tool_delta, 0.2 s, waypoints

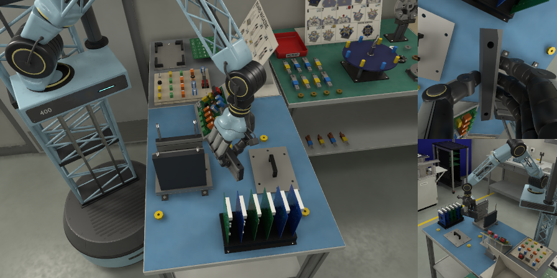R 34 757 609, -15 99 -7, -89 -17 -42, 17, tips 0 -21 176, 30 19 178, 0 19 178, -30 19 178. Base. Camera 928, -3 75 66, 100 4 0

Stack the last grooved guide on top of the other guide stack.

R486521445500506465485t500525489i500488496m500487496r500487496 B500500500
